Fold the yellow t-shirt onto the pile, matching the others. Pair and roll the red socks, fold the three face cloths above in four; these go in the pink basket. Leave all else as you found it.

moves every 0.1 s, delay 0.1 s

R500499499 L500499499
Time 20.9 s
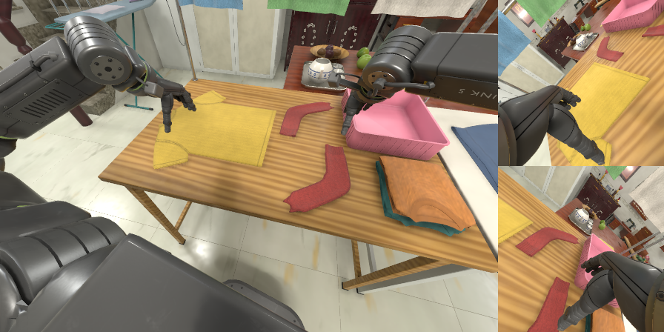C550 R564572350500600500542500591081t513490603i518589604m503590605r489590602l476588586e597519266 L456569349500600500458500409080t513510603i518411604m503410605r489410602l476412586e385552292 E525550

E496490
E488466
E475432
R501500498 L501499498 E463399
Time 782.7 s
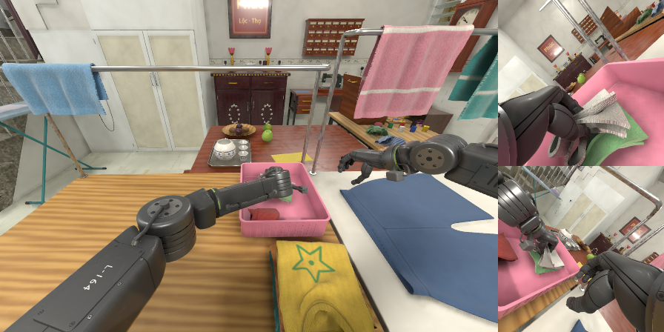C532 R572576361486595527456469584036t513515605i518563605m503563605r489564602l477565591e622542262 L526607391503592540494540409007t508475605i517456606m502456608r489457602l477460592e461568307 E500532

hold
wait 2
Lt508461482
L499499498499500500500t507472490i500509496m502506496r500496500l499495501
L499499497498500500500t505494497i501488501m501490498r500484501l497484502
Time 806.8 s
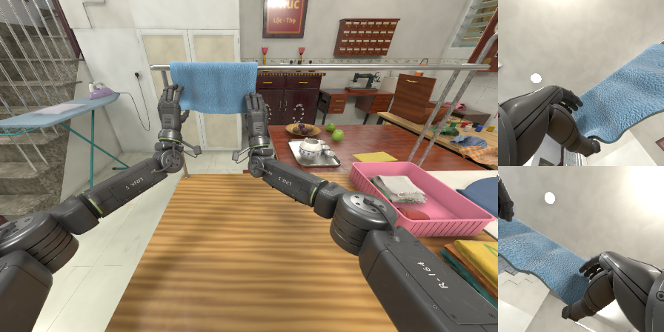C532 R498537401476469592508405470063t513501605i518577605m503577605r489577602l477578591e552567309 L449531398510476596502597524063t513499604i518423605m503423605r489423602l477421590e407569297 E500532

R501500506
R501498506500500500500
R501496505
R501493501497501499500
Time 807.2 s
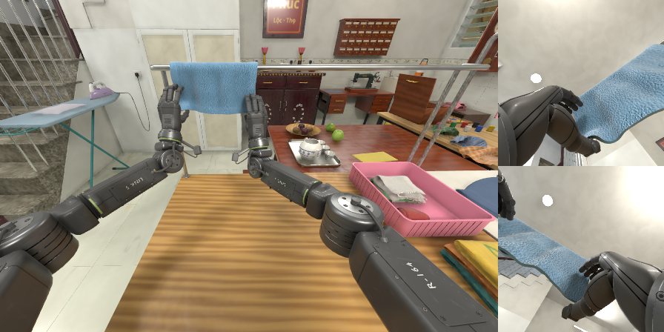C532 R498538403476466591509406467063t513501605i518577605m503577605r489577602l477578591e547567308 L449531398510476596502597524063t513499604i518423605m503423605r489423602l477421590e407569297 E500532

R501490498496501499500
R502489494495500499500
R502490491495500499500
R501491488495500499500
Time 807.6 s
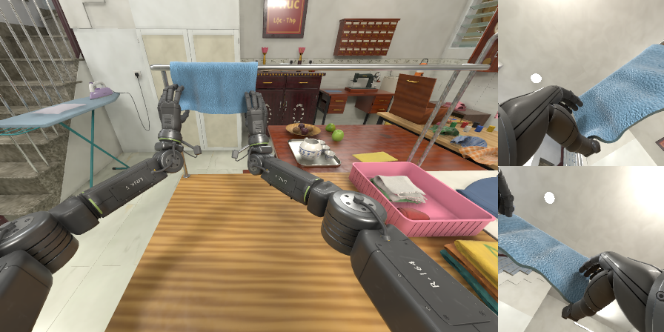C532 R498536404477470592508405470063t513501605i518577605m503577605r489577602l477578591e549566309 L449531398510476596502597524063t513499604i518423605m503423605r489423602l477421590e407569297 E500532

R501492487496500499500
R501492487496500499500
R501493488497500499500
R501493489497500499500
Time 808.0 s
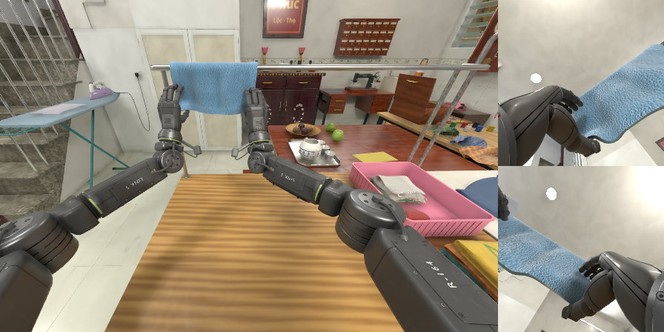C532 R498534401477475594506403475063t513501605i518577605m503577605r489577602l477578591e556566309 L449531398510475596502597524063t513499604i518423605m503423605r489423602l477421590e407569297 E500532

R501495491
hold
R501498496
hold
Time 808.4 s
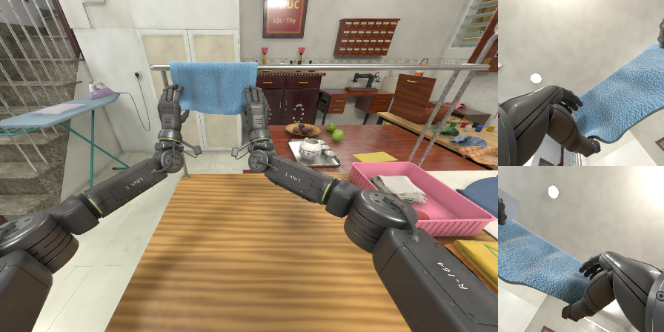C532 R498532398476477595506403478063t513501605i518577605m503577605r489577602l477578591e560566308 L449531398510475596502597524063t513499604i518423605m503423605r489423602l477421590e407569297 E500532

hold
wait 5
L501499497
R500501499 L501499496499500500500
R500502499 L501498493
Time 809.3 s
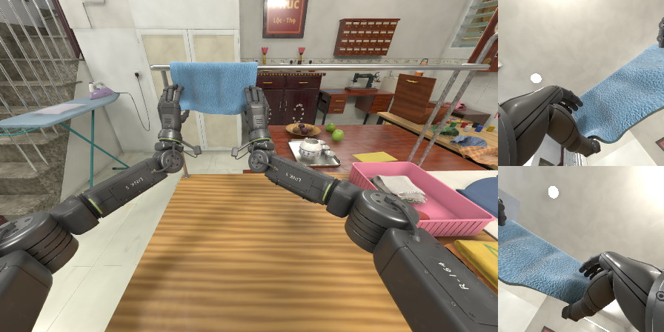C532 R498532398476477594506403478063t513501605i518577605m503577605r489577602l477578591e561566308 L449531398510476596502597524063t513499604i518423605m503423605r489423602l477421590e407569297 E500532

R500503499501499500500 L501498491498499500500
R501503499 L500498490498499500500
R501503499 L501498490498500500500
L501497491498500500500
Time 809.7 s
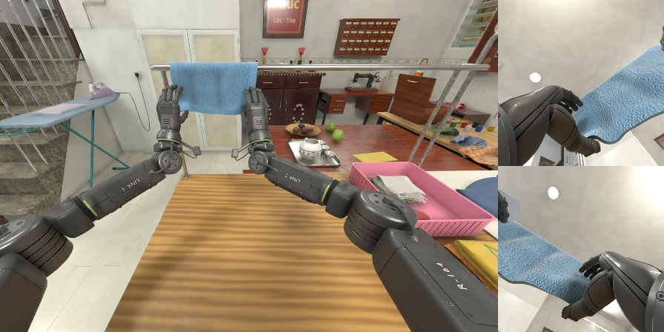C532 R498533398476477594506403477063t513501605i518577605m503577605r489577602l477578591e560566308 L449531396510478597502597522063t513499604i518423605m503423605r489423602l477421590e405569295 E500532

R500502499501500500500 L500497492
hold
hold
hold
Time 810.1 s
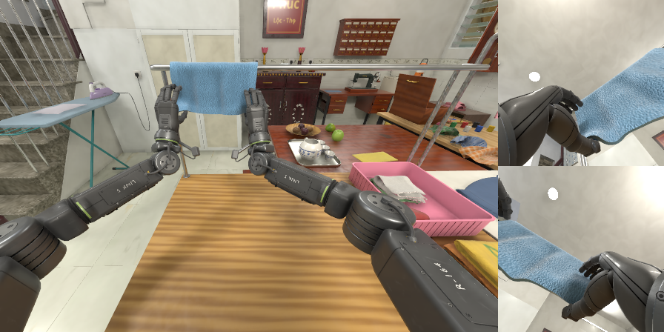C532 R498534399476476594506403477063t513501605i518577605m503577605r489577602l477578591e560566309 L449531394510479597503598521063t513499604i518423605m503423605r489423602l477421590e403570294 E500532

hold
R502500498t500502500i500496500m501497500r500497500l500497501 L501501498t500495500i500503500m500503500r500503500l500503501
R501502498t500507500i500491500m501492500r500492500l500492501 L501502498t500489500i500509500m500509500r500508500l500508501
R501503499t500511500i500487500m500488500r500488500l500488501 L501503499499500501500t500486500i500512500m500512500r500512500l500511501
R501503499t500511500i500487500m500488500r500488500l500490500 L501503499t499487500i500512500m500512500r500512500l500513500
